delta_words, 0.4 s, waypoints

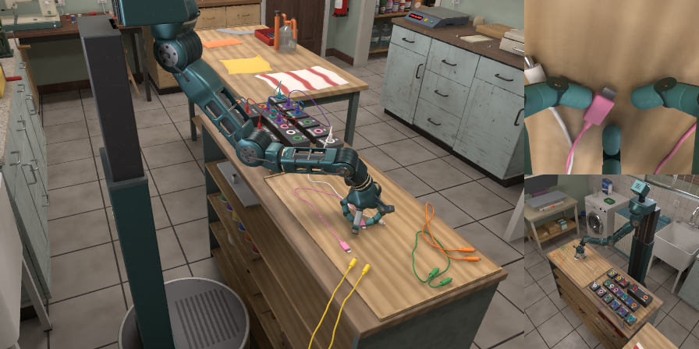R 301 829 997, 0 100 0, -99 0 -14, 40, tips 0 -29 137, 24 14 136, -24 14 137. Base. Camera 1717, 1 54 84, 100 -1 0

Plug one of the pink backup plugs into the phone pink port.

R right 2 down 1 away 11 tipaway 0 open 1t500500500i500500500m500500500 B500500500
